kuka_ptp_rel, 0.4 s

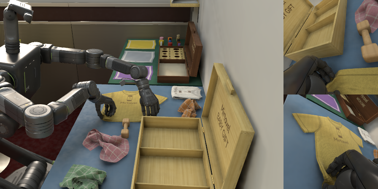R joints 94 39 -91 113 -110 53 -157, 470 -34 816, 0 0 -100, 55 83 0, 22, tips 15 26 125, 21 62 126, 4 64 125, -12 64 122, -28 65 109. L joints 94 3 -85 38 100 -55 -29, 686 -36 816, 0 0 -100, -52 85 0, 28, tips 16 -22 125, 21 -67 125, 4 -63 125, -12 -64 122, -28 -66 109. Torso joints 181. Base. Camera 742 -1209 1561, -6 88 -47, 100 6 -1

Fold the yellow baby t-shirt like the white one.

R: GRIP(3.8)
R: SET_thumb({thumb_x -0.1, thumb_y 6.6, thumb_z 0.1})
R: SET_index({index_x 0.9, index_y -7.5, index_z -0.7})
R: SET_middle({middle_x -0.1, middle_y -6.8, middle_z 0.2})
R: SET_ring({ring_x 0.0, ring_y -7.4, ring_z 0.1})
R: SET_little({little_x -0.2, little_y -6.5, little_z 0.0})
L: PTP_REL {A1 -0.07, A2 0.05, A3 -0.03, A4 0.20, A5 -0.11, A6 0.09, A7 0.16}
L: GRIP(9.6)
L: SET_thumb({thumb_x -0.3, thumb_y -7.5, thumb_z -0.6})
L: SET_index({index_x 0.0, index_y 7.0, index_z 0.0})
L: SET_middle({middle_x 0.0, middle_y 6.4, middle_z 0.1})
L: SET_ring({ring_x 0.0, ring_y 6.4, ring_z 0.1})
L: SET_little({little_x -0.2, little_y 6.5, little_z 0.0})
